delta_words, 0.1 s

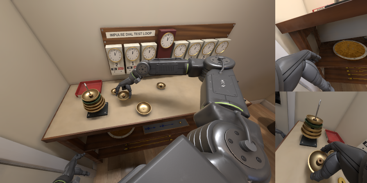R -81 396 372, -9 95 -30, -96 0 29, 66, tips 13 2 105, 20 82 106, 5 79 105, -8 36 48, -18 35 43. L -273 606 77, 35 90 24, 60 -1 -80, 81, tips 13 10 103, 18 -89 104, 3 -89 105, -11 -90 102, -24 -88 86. Base. Head -33 44. Camera 1311, 0 70 71, 100 0 0

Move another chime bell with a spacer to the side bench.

R right 5 down 41 away 2 ccw 1 close 15t500516500i499495501m500490500r500499501l501499501 L right 0 B500500500
